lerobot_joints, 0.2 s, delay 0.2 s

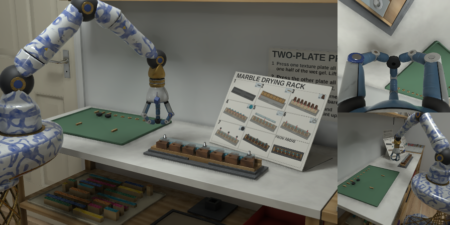R joints 34 39 1 94 0 46 -128, 485 -273 84, 2 1 -100, -8 100 1, 25, tips 0 -20 132, 18 10 131, -18 10 131. Torso joints 533. Base. Camera -944 -1295 597, 80 54 -26, 56 -83 -1
{"j1.pos": 34.2, "j2.pos": 39.5, "j3.pos": 1.4, "j4.pos": 93.7, "j5.pos": 0.1, "j6.pos": 46.2, "j7.pos": -127.8, "grip.pos": 18, "thumb_x.pos": 0.0, "thumb_y.pos": -20.4, "thumb_z.pos": 131.9, "index_x.pos": 17.9, "index_y.pos": 10.5, "index_z.pos": 131.3, "middle_x.pos": -18.1, "middle_y.pos": 10.2, "middle_z.pos": 131.3, "t1.pos": 533.2, "forward.pos": 0.0, "left.pos": 0.0, "turn_left.pos": 0.0}

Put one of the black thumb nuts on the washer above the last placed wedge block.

{"j1.pos": 47.7, "j2.pos": 39.3, "j3.pos": 6.1, "j4.pos": 92.8, "j5.pos": -5.1, "j6.pos": 48.2, "j7.pos": -155.4, "grip.pos": 7, "thumb_x.pos": 0.0, "thumb_y.pos": -19.1, "thumb_z.pos": 130.5, "index_x.pos": 15.2, "index_y.pos": 9.1, "index_z.pos": 129.9, "middle_x.pos": -15.4, "middle_y.pos": 8.8, "middle_z.pos": 130.0, "t1.pos": 533.2, "forward.pos": 0.0, "left.pos": 0.1, "turn_left.pos": 0.0}
